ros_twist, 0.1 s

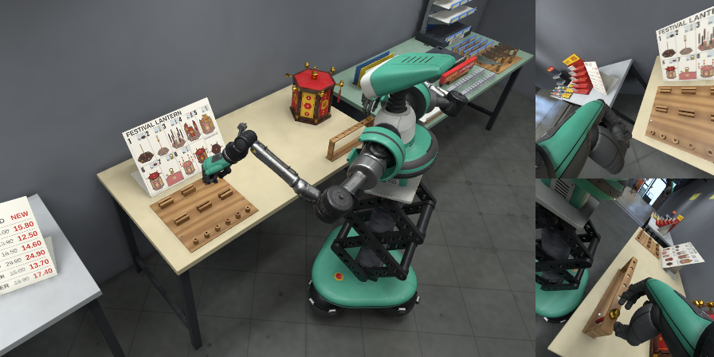R 211 -370 158, 1 1 -100, 35 94 1, 30, tips 15 25 124, 24 69 125, 6 69 126, -10 40 66, -21 39 60. L 495 552 329, 1 0 -100, -90 -44 -1, 0, tips 21 -44 80, 17 -46 124, 6 -44 74, -10 -40 67, -22 -39 60. Base. Camera -113 1374 1323, 32 -64 -69, -88 -47 3

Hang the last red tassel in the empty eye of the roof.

right_twist: {linear: {x: 0.002, y: 0.005, z: -0.087}, angular: {x: 0.00, y: 0.00, z: 0.00}}
right_gripper: {position: 0.016}
right_thumb: {thumb_x: 0.000, thumb_y: 0.012, thumb_z: 0.000}
right_index: {index_x: 0.000, index_y: 0.000, index_z: 0.000}
right_middle: {middle_x: 0.000, middle_y: 0.000, middle_z: 0.000}
right_ring: {ring_x: 0.000, ring_y: 0.000, ring_z: 0.000}
right_little: {little_x: 0.000, little_y: 0.000, little_z: 0.000}
left_twist: {linear: {x: 0.000, y: 0.000, z: 0.000}, angular: {x: 0.00, y: 0.00, z: 0.00}}
left_gripper: {position: 0.000}
left_thumb: {thumb_x: 0.000, thumb_y: 0.000, thumb_z: 0.000}
left_index: {index_x: 0.000, index_y: 0.000, index_z: 0.000}
left_middle: {middle_x: 0.000, middle_y: 0.000, middle_z: 0.000}
left_ring: {ring_x: 0.000, ring_y: 0.000, ring_z: 0.000}
left_little: {little_x: 0.000, little_y: 0.000, little_z: 0.000}
cmd_vel: {linear: {x: 0.000, y: 0.000}, angular: {z: 0.00}}
